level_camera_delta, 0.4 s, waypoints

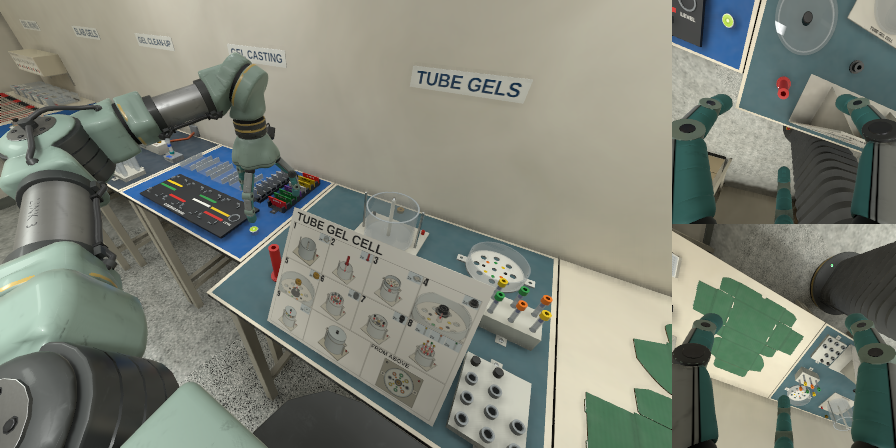R 541 203 -95, 0 100 0, -84 0 54, 142, tips 0 -82 147, 71 41 147, -71 41 147. L -164 363 524, -1 100 0, 94 1 34, 127, tips 0 71 147, 62 -36 147, -62 -36 147. Base. Head 33 40. Camera 1502, 0 65 76, 100 0 0

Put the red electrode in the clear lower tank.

R500500500500500500500 L500593500500500500472t500490500i485509500m515509500 B500499500
